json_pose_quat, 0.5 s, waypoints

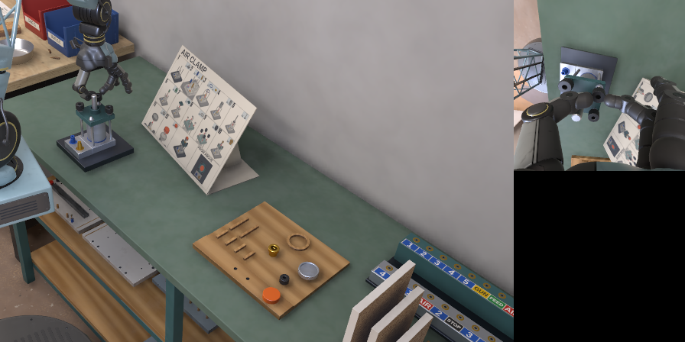R 454 348 175, 0 0 -100, 95 31 0, 17, tips 0 -22 159, 30 96 176, 0 18 160, -30 94 176. Camera -98 -1224 1187, 48 63 -61, 84 -54 10
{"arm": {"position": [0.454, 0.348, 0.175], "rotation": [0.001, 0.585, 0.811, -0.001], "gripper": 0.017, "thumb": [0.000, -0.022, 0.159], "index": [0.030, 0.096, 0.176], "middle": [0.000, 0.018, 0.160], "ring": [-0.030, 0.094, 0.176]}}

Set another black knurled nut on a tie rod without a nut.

{"arm": {"position": [0.455, 0.348, 0.166], "gripper": 0.002, "thumb": [0.000, -0.009, 0.151], "middle": [0.000, -0.001, 0.150], "ring": [-0.030, 0.094, 0.177]}}
